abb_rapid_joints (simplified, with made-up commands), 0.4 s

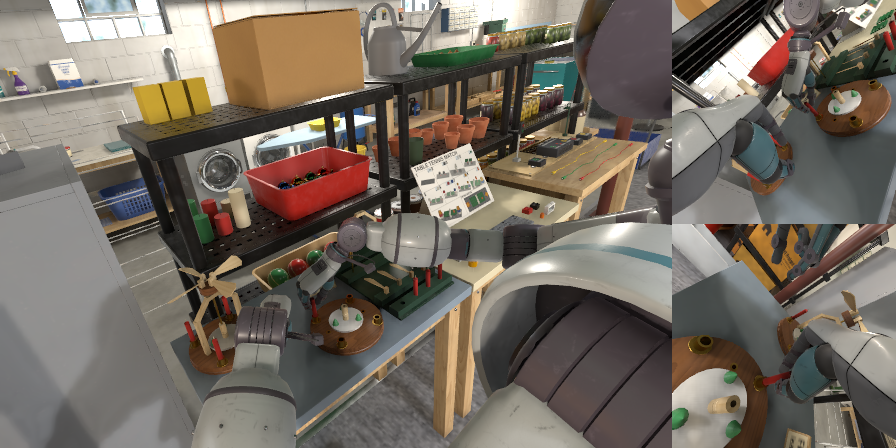R joints 76 16 -60 78 66 -55 -50, 805 136 857, 35 6 -94, -1 100 6, 3, tips 21 40 153, 25 72 155, 9 55 79. L joints 30 49 -11 123 39 -57 6, 662 291 928, 33 2 -94, -85 45 -28, 16, tips 21 -33 153, 23 -84 155, 9 -54 93. Torso joints 484. Base. Camera 1 453 1546, 79 -42 -46, -52 -85 -11
T_ROB_R: MoveAbsJ [75.9,16.0,-60.2,78.5,66.1,-55.3,-49.9], v10, fine, tool0;
T_ROB_R: g_MoveTo 3.4;
T_ROB_R: Set_thumb [21.0,40.2,153.0];
T_ROB_R: Set_index [24.6,72.5,155.3];
T_ROB_R: Set_middle [8.8,55.4,79.2];
T_ROB_L: MoveAbsJ [29.6,49.1,-11.3,123.5,38.9,-57.5,5.8], v10, fine, tool0;
T_ROB_L: g_MoveTo 15.6;
T_ROB_L: Set_thumb [21.5,-32.9,153.0];
T_ROB_L: Set_index [23.0,-83.6,154.9];
T_ROB_L: Set_middle [8.8,-54.0,93.0];
Set_torso [484.5];
Set_base [0.0,0.0,0.0];

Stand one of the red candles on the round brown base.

T_ROB_R: MoveAbsJ [75.9,16.0,-60.2,78.4,66.1,-55.3,-49.9], v10, fine, tool0;
T_ROB_R: g_MoveTo 14.3;
T_ROB_R: Set_thumb [21.0,32.8,153.0];
T_ROB_R: Set_index [23.5,81.8,154.3];
T_ROB_R: Set_middle [8.8,53.4,85.9];
T_ROB_L: g_MoveTo 15.7;
T_ROB_L: Set_thumb [21.7,-32.9,153.0];
T_ROB_L: Set_index [23.1,-84.0,154.9];
T_ROB_L: Set_middle [8.7,-53.9,92.8];
